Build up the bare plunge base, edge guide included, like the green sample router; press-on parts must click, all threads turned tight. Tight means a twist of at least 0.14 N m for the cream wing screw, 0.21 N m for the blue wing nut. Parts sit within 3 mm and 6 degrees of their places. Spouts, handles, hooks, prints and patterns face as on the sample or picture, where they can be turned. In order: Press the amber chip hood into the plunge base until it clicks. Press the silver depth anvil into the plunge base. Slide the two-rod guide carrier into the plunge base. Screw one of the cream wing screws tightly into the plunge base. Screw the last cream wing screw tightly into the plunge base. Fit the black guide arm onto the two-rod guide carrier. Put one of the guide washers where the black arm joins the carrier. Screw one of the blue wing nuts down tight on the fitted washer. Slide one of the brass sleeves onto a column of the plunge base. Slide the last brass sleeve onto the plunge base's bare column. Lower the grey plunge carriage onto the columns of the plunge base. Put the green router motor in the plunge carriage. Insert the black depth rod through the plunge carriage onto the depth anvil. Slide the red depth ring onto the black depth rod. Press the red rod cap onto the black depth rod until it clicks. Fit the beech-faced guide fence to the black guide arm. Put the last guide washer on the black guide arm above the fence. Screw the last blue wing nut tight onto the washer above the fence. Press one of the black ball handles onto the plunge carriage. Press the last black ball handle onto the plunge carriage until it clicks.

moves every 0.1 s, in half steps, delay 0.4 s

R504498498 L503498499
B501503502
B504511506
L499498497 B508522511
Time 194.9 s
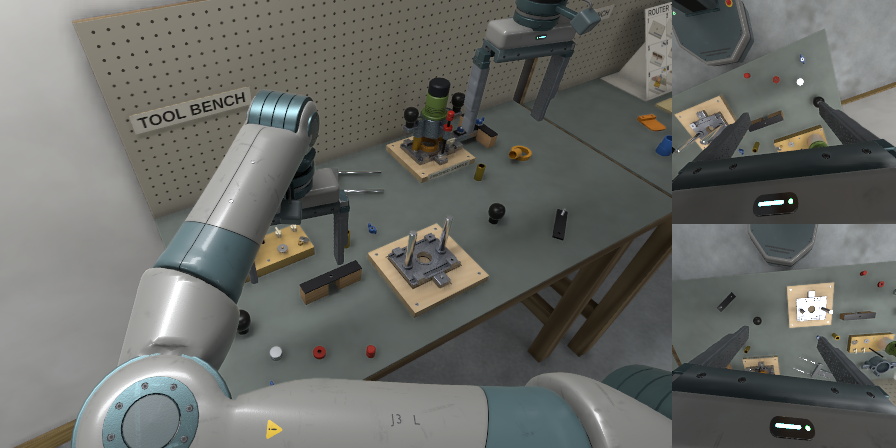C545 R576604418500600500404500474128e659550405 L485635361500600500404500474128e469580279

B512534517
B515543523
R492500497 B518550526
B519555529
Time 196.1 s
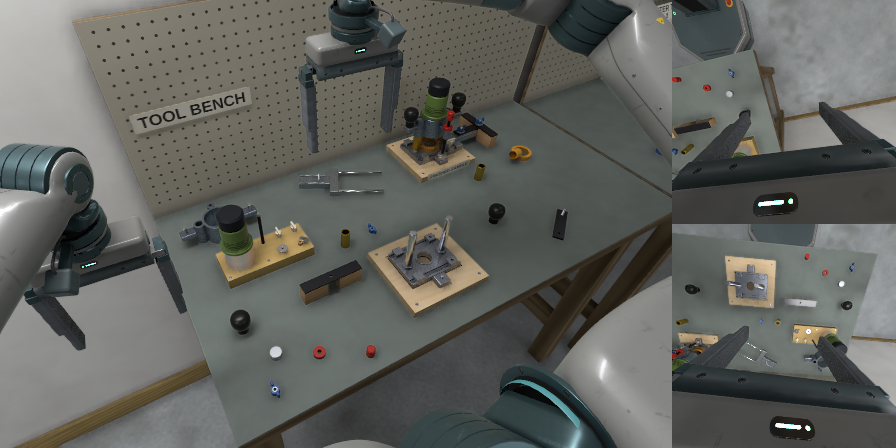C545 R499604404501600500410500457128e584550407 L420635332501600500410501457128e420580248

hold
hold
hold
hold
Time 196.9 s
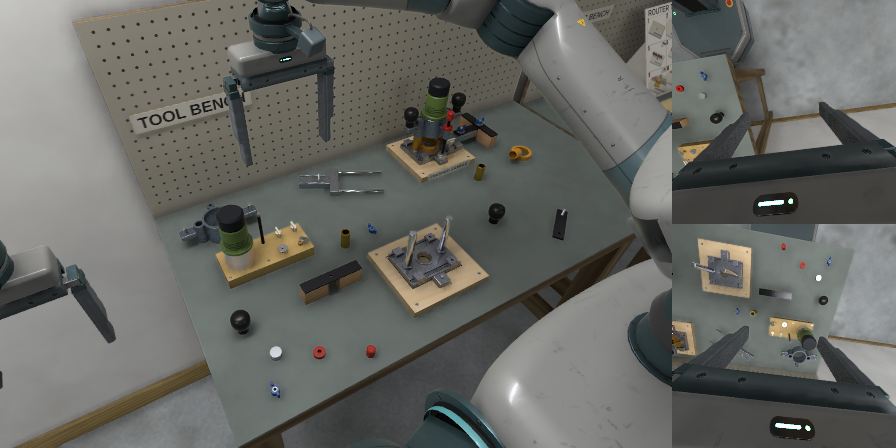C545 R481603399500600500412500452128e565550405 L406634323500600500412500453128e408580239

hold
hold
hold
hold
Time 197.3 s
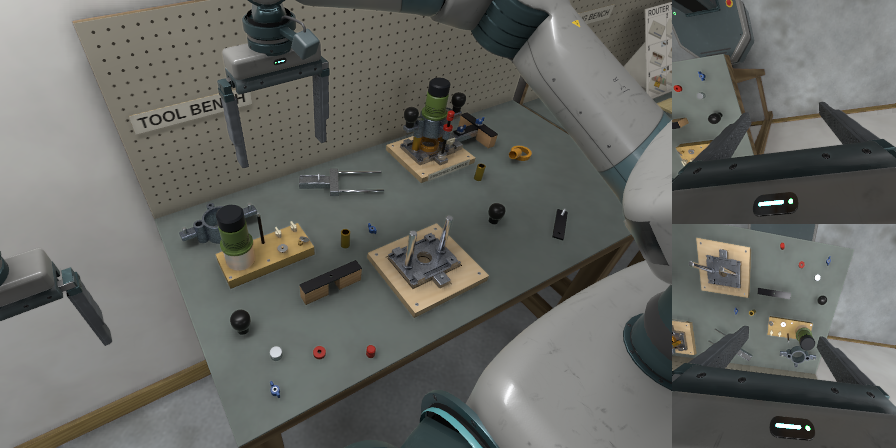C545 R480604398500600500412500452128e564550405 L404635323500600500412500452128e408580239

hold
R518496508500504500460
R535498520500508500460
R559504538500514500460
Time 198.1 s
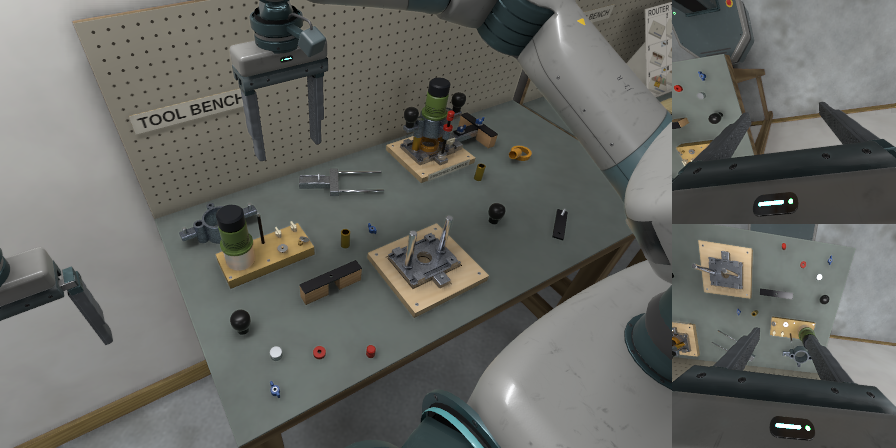C545 R483603400500600500411500455073e566550406 L405635323500600500412500452128e408580239

R613538572500528500500e607520542
R613538572500528500500e606522538
R613540572500528500500e605528534
R612542571500526500500e604530529
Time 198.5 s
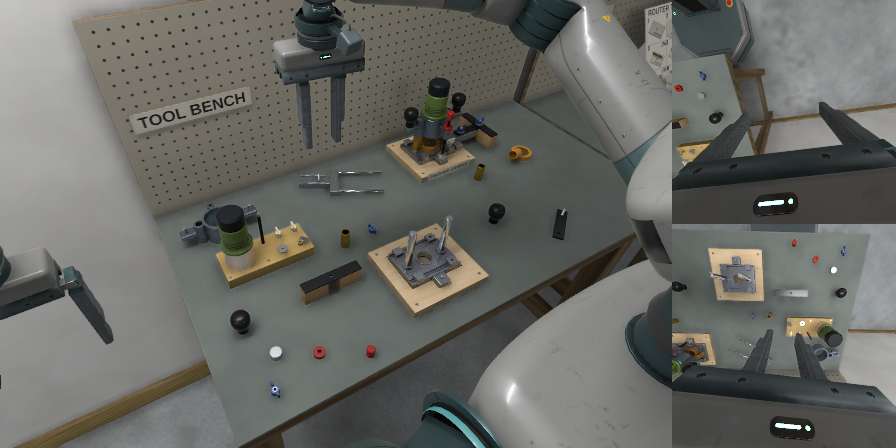C545 R500609412500600500405500468040e585552416 L405635323500600500412500452128e408580239

R612542571500526500500e601532524
R612544571499528499500e600532519
R613544572499528499500e596534515
R612544574500528500500e594534511
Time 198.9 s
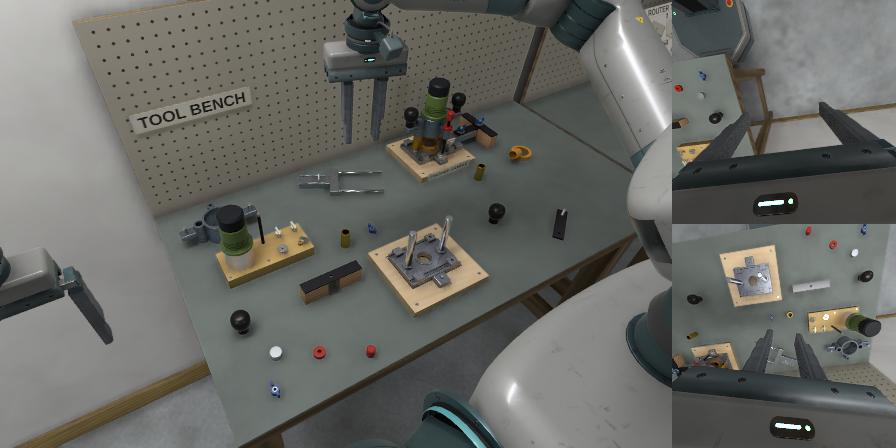C545 R518615424499600500401500483040e603556422 L405635323500600500412500452128e408580239

R610544572500526500500e593536506
R610544572500526500500e588536503
R612546571500526500500e585536500
R612546571501526499500
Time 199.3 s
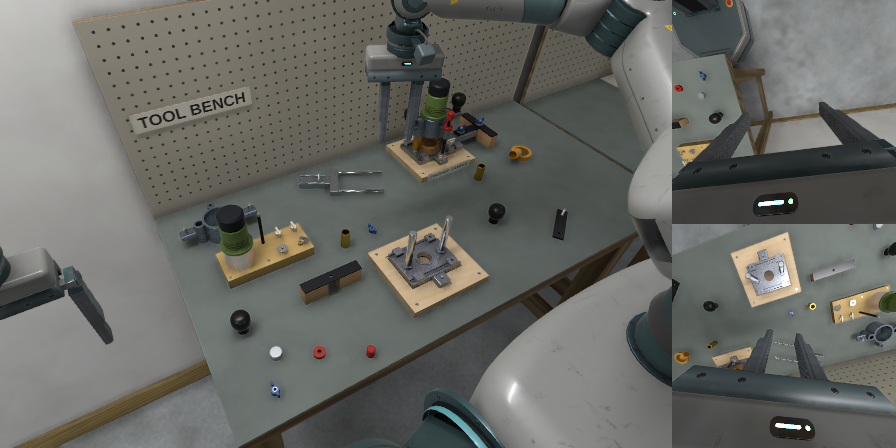C545 R533622435500600500400500497040e616560424 L405635323500600500412500452128e408580238

R613546572501528499500
R612546571501528499500
R610546572500528500500
R610546572500526500500
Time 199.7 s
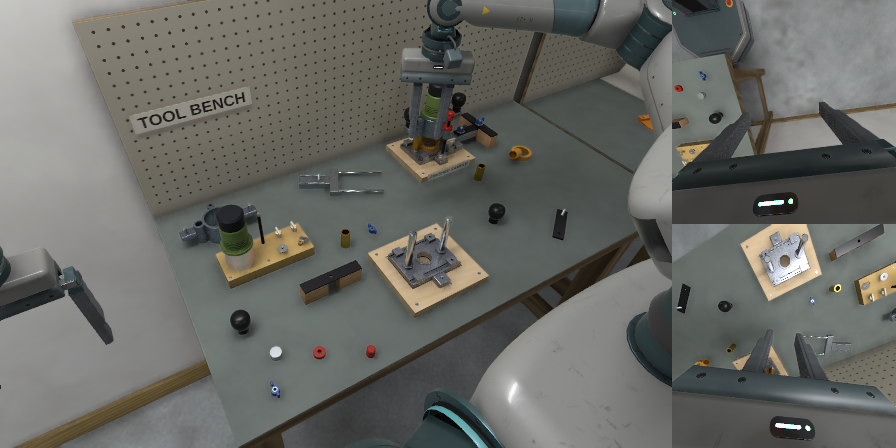C545 R553630448499600500401500513040e635567424 L405635323500600500412500452128e408580238

R610548572500526500500e557530488
R610548572501526499500
R609548571501526499500
R609548571501526499500
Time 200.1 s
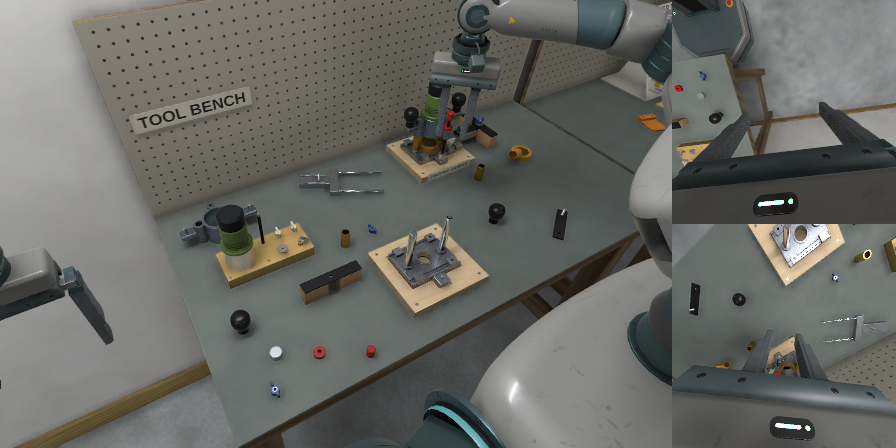C545 R571638460500600500404500529040e648573423 L405635323500600500412500452128e408580238

R609548571500526500500
R609548571503528500500
R610550572503528500500
R609550571501526499500e514526498
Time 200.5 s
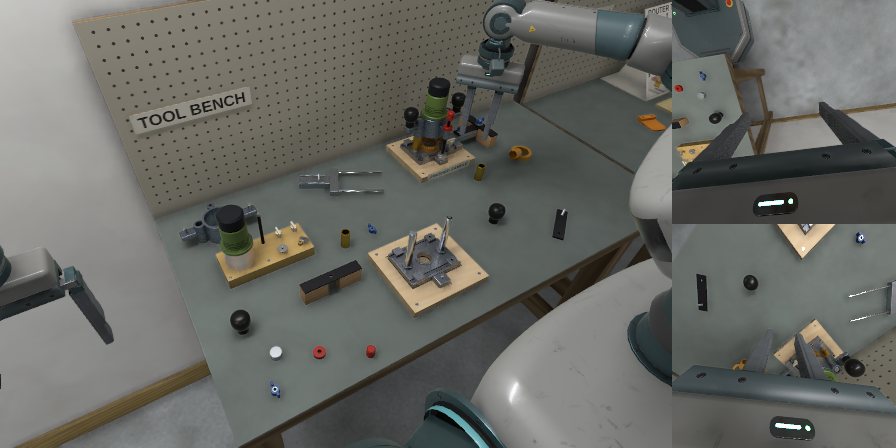C545 R588646472500600499409500542040e657578421 L405635323500600500412500452128e408580238

R609550571501526499500e507522499
R605550569501526499500
R602552566501526499500
R591548557501522499500
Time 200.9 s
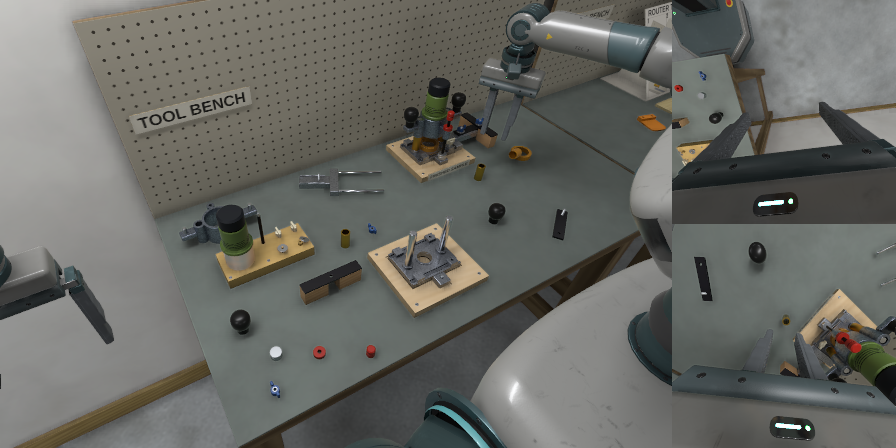C545 R604653482499600500416500554040e661582419 L405635323500600500412500452128e408580239

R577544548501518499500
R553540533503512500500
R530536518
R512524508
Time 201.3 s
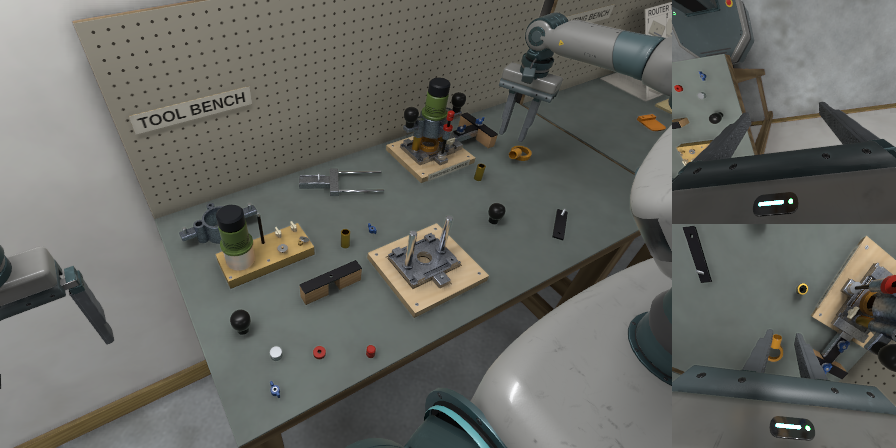C545 R621662494500600499425500566040e662587419 L405635323500600500412500452128e408580238

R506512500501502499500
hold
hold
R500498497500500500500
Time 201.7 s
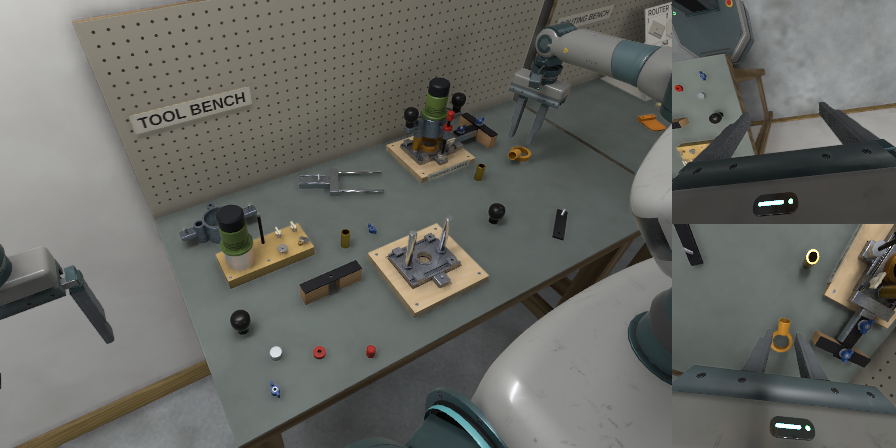C545 R629670500499600500430500571040e661591420 L405635323500600500412500452128e408580239

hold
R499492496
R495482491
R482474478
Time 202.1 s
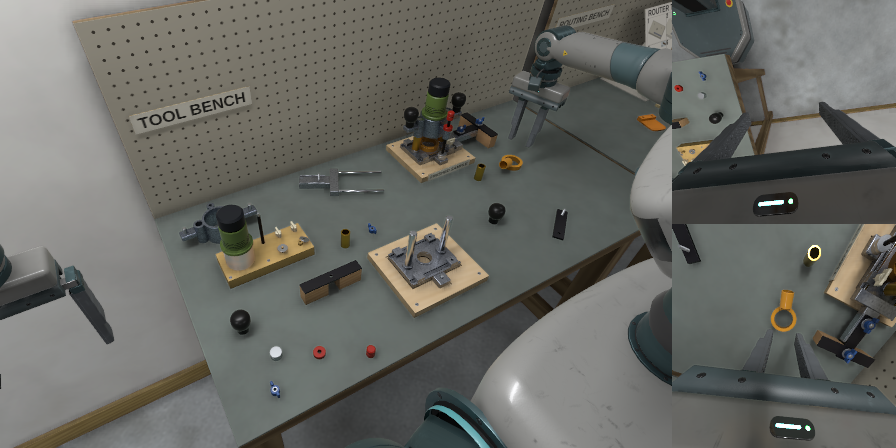C545 R630670500500600500430500571040e660592420 L405635323500600500412500452128e408580239

R467472462
R457482447
R454498444
R462510453
R472520466
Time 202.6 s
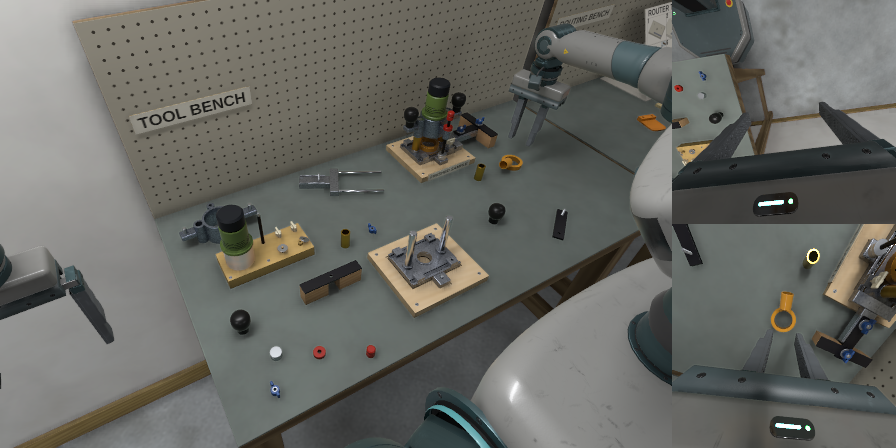C545 R628668498500600500430500571040e662590419 L405635323500600500412500452128e408580239

R484520480
R493512490499500501500
R499504496
hold
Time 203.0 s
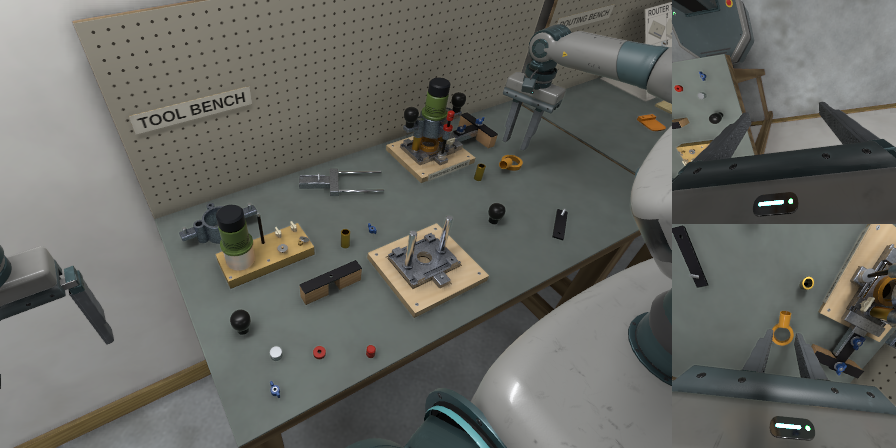C545 R621667490500600501430500571040e666590418 L405635323500600500412500452128e408580239

hold
hold
hold
R502496496
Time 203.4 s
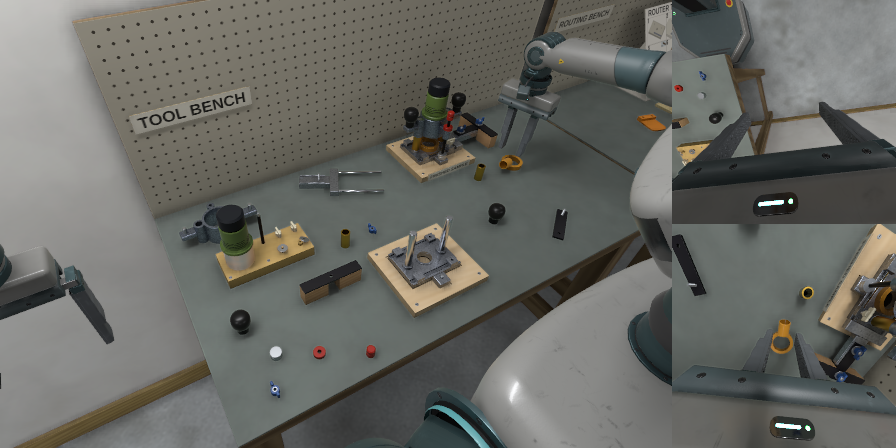C545 R620670489500600500430500571040e666590418 L405635323500600500412500452128e408580239

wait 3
R501498499
hold
hold
R500516497e490502507
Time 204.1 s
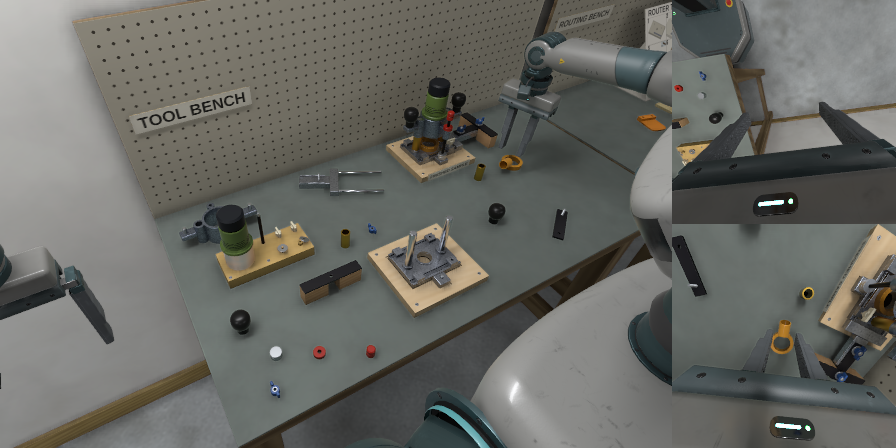C545 R620669488500600500430500571040e666590418 L405635323500600500412500452128e408580239

R500534497e488510508
R501552499e487518509
R501560499e486522508
R501556499 Le500496503
R501546499e488522508
R499524499
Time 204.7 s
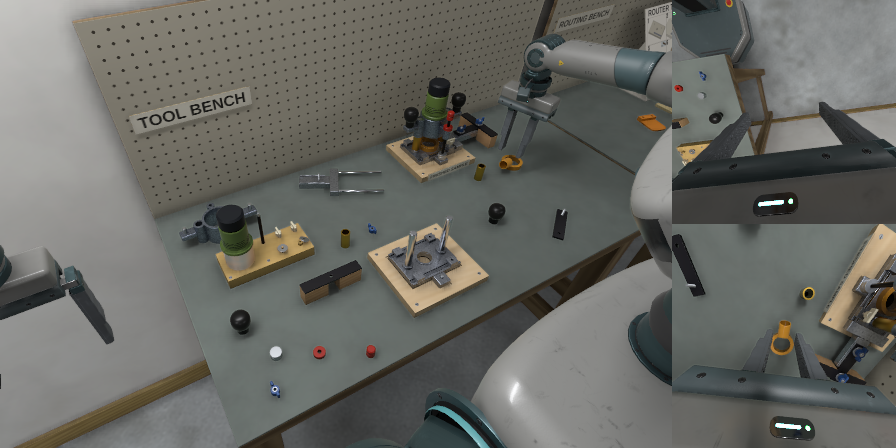C545 R619673488500600500430500571040e666591418 L405635323500600500412500452128e408580239

hold
hold
hold
hold
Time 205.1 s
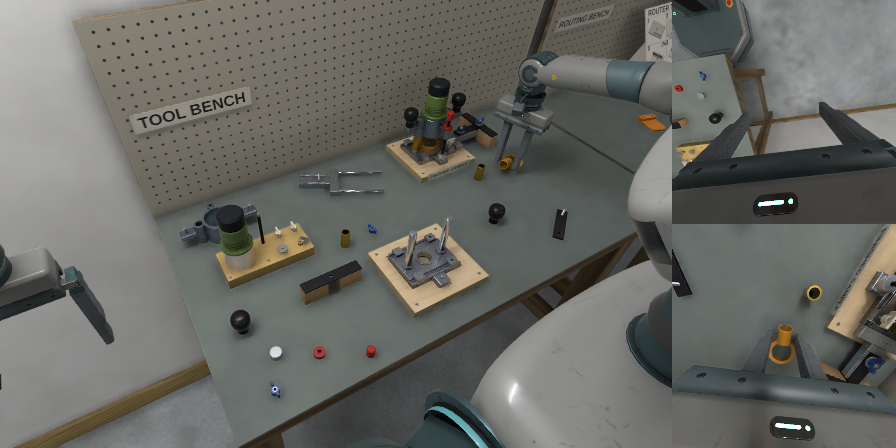C545 R620681489500600500430500571040e664594419 L405635323500600500412500452128e408580239

R501498499500500500460
hold
hold
hold
hold
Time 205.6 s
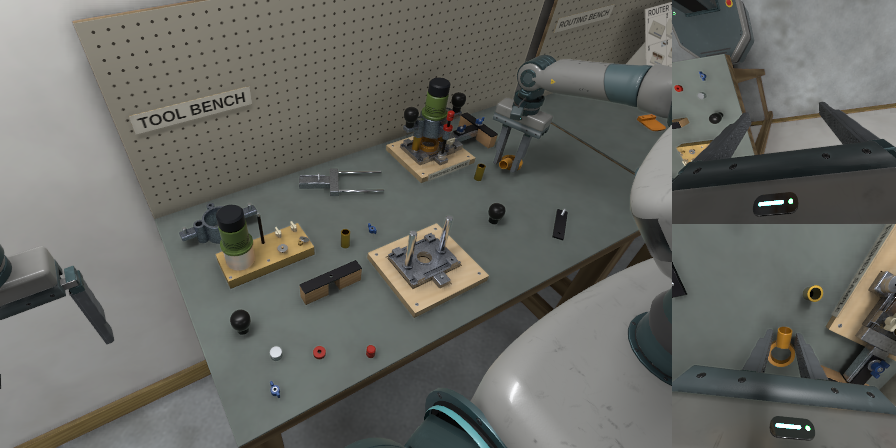C545 R619683488500600500430500571040e664595419 L405635323500600500412500452128e408580238

hold
R495482491500504500500
R487464483500510500500
R466444463500524500500
R448434444500538500500
R431430425500550500500
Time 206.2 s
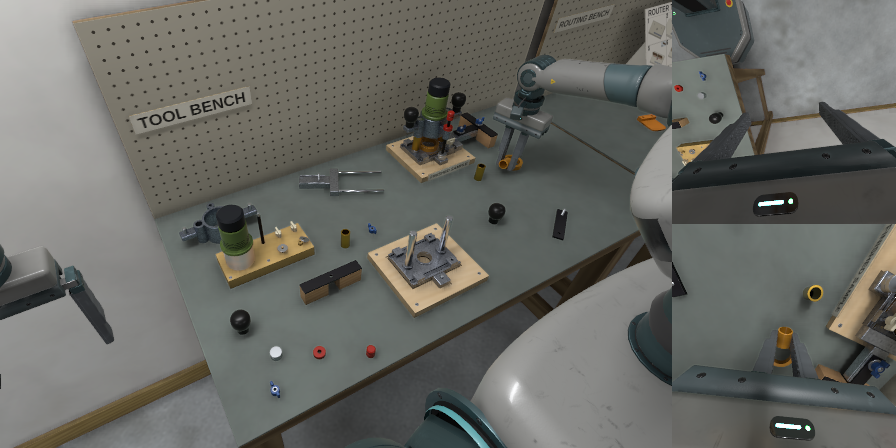C545 R619682488500600500430500572023e664595419 L405635323500600500412500452128e408580238

R420430413500558500500
R413434406500562500500e494462500
R410438403499564501500
R408442400499566501500
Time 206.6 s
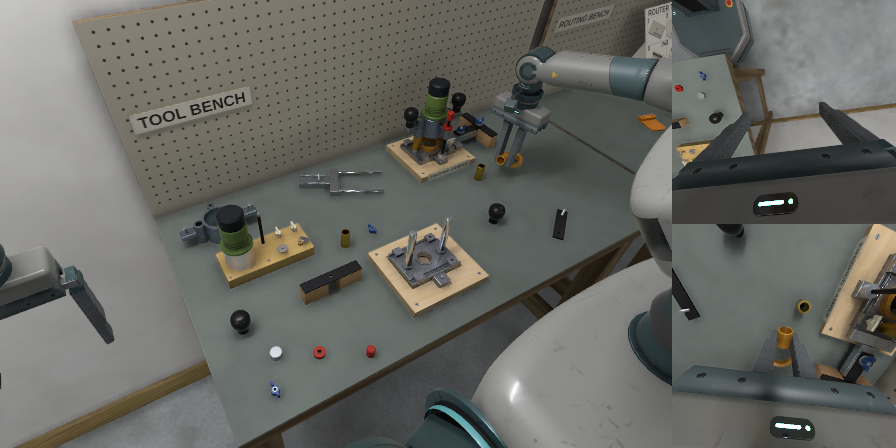C545 R612673481500600500444500583023e667590417 L405635323500600500412500452128e408580238

R408444400499568501500
R406446399499568501500
R406448399497570500500
R405450400499570501500e448460518
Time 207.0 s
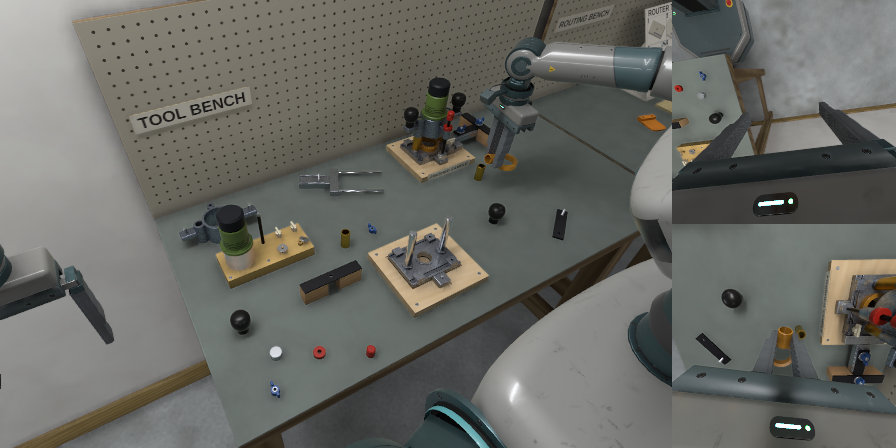C545 R599664468500600501472499596023e667586417 L405635323500600500412500452128e408580239

R406454399499570501500
R406456399499570501500
R405458397499570501500
R405460397499570501500e419454518
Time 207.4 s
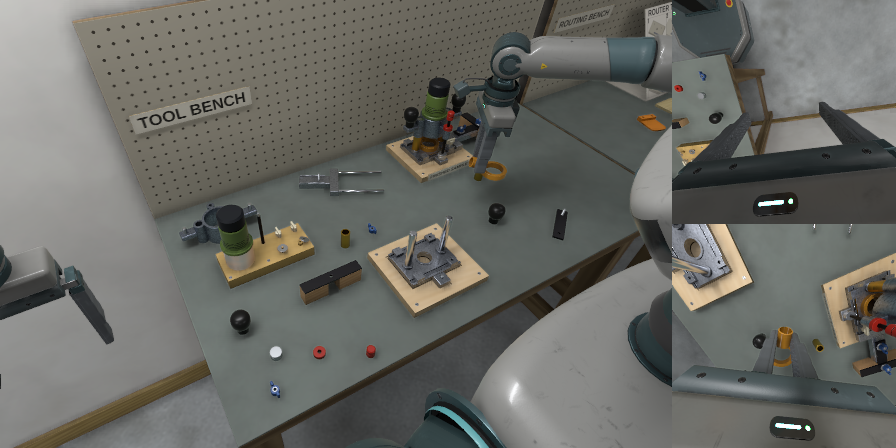C545 R582654450500600500515500599023e661579419 L405635323500600500412500452128e408580239

R405462397500570500500
R405466397499570501500
R406474399499570501500
R418502412499562501500
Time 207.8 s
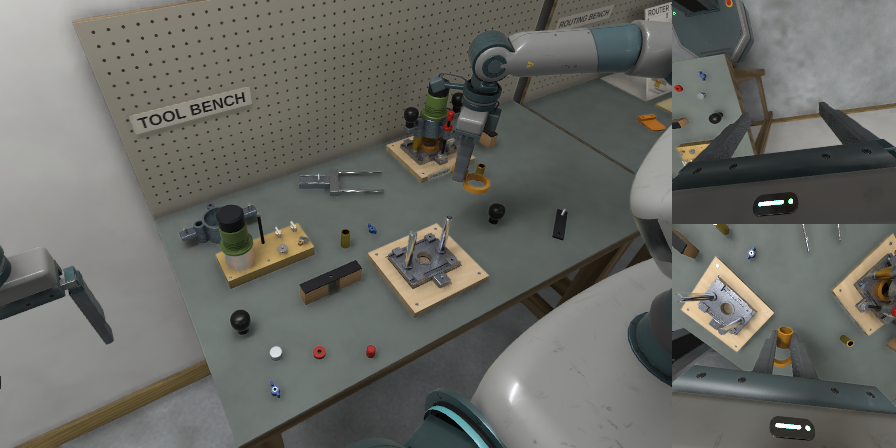C545 R568648436500600501548500588023e654574421 L405635323500600500412500452128e408580239

R435538430499550501500e413494512
R461582455499532501500e436524516
R483610475e457548518
R497618491
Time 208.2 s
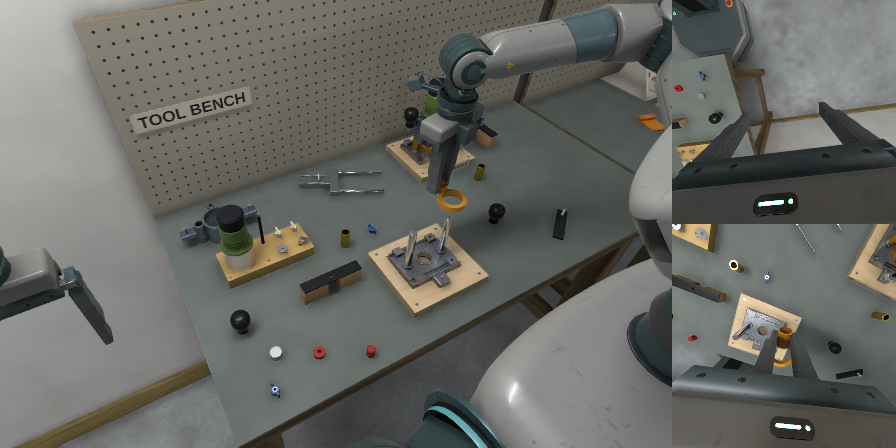C545 R552644419500600501578500563023e639566423 L405635323500600500412500452128e408580239

R502608496
R503584497
R503562497
R503536497
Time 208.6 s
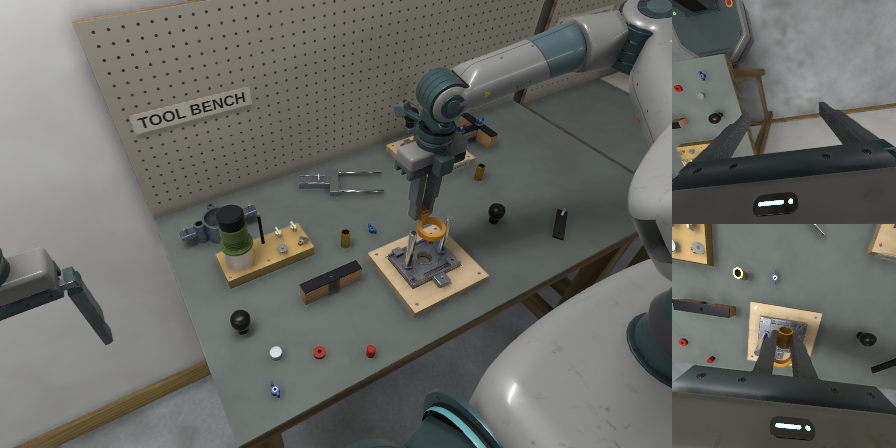C545 R545656412500600500588500548023e627568426 L405635323500600500412500452128e408580239

hold
R503504500
hold
hold
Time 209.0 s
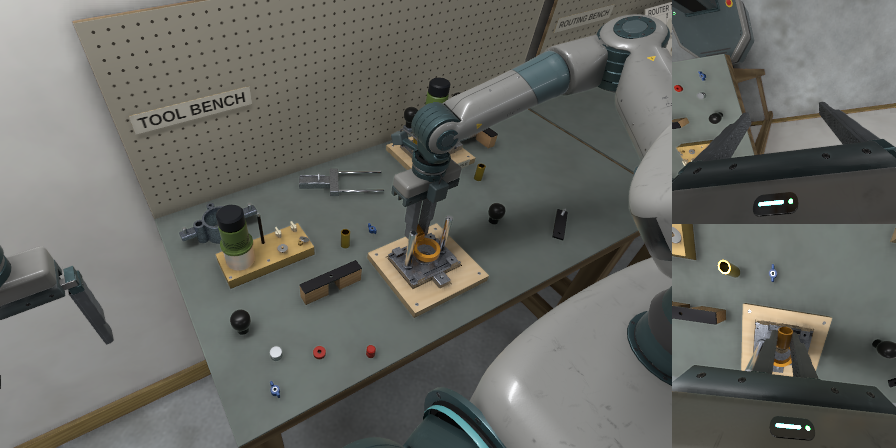C545 R545671412500600500588500548023e625578428 L405635323500600500412500452128e408580238

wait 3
R503498500
hold
hold
R504506502
R504512502
R504518502
R503516500
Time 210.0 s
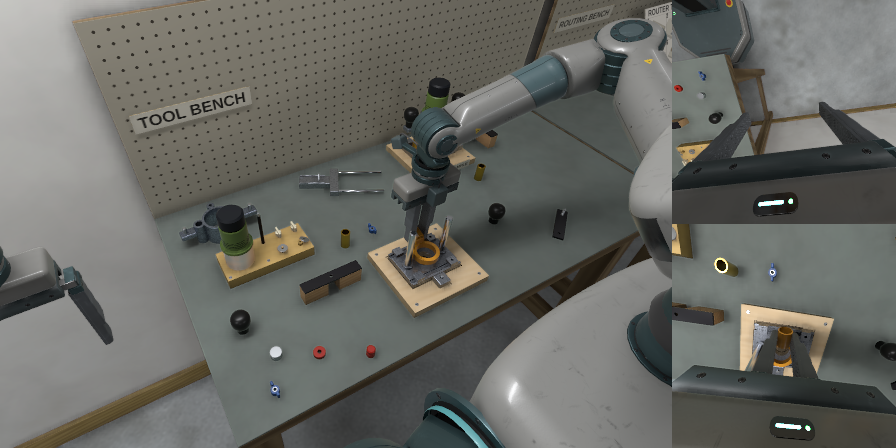C545 R545672412500600500588500548023e625578428 L405635323500600500412500452128e408580238

hold
hold
hold
R503500500
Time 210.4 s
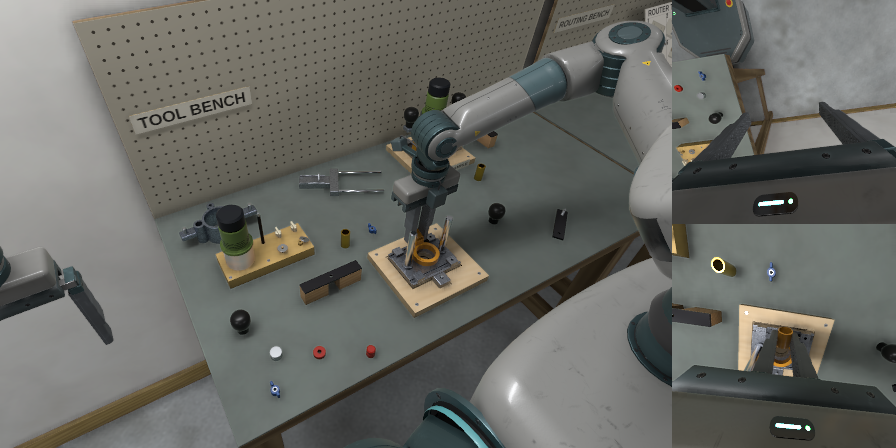C545 R545674412500600500588500548023e625579429 L405635323500600500412500452128e408580238

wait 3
R501500499503500500514
hold
hold
R503498500500500500500
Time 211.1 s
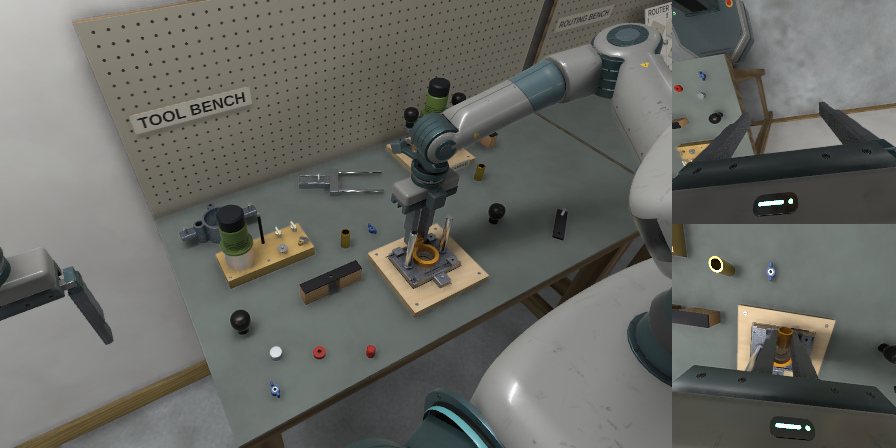C545 R545675412500600500588500548023e625580429 L405635323500600500412500452128e408580238

hold
R504494499
R506490495
R509488486
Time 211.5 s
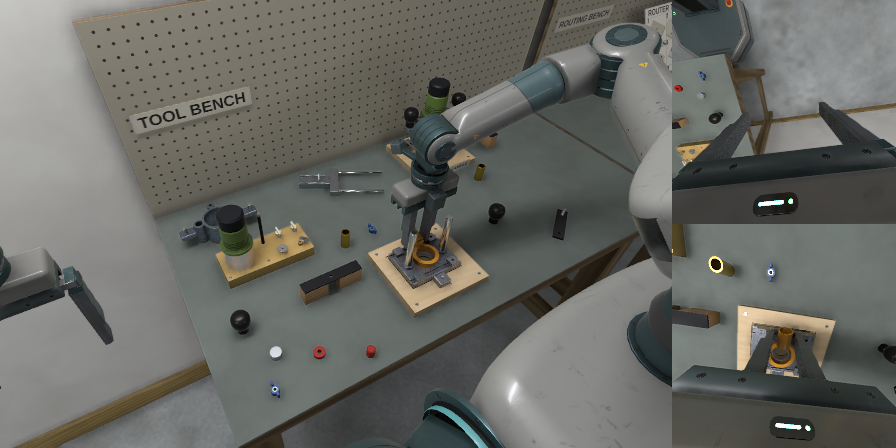C545 R545675412500600501588500548037e624580429 L405635323500600500412500452128e408580238

R515492475
R520498465e504494499
R523502460e504496499
R523504463499500499500e506498500
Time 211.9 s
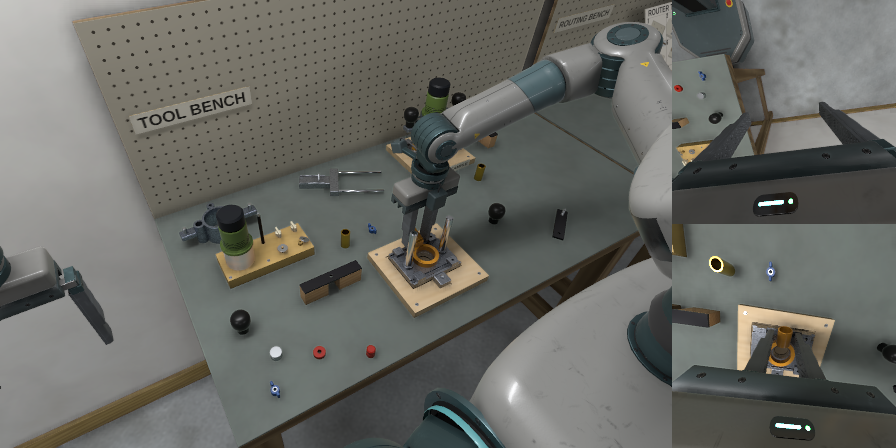C545 R546674412500600501588500548037e624580429 L405635323500600500412500452128e408580238

R518506470e500502500
R512510481
R507514490
R504518496
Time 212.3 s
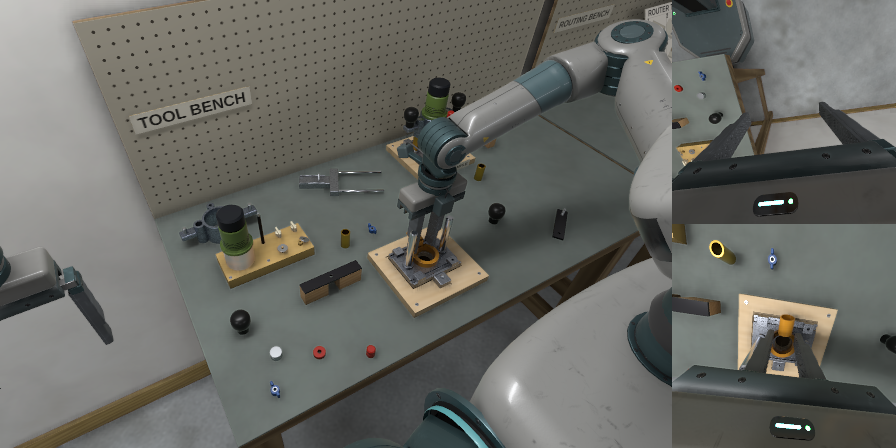C545 R548674407500600501588500548037e626579428 L405635323500600500412500452128e408580238

R503520497
R503526497
R504530499
R504530499
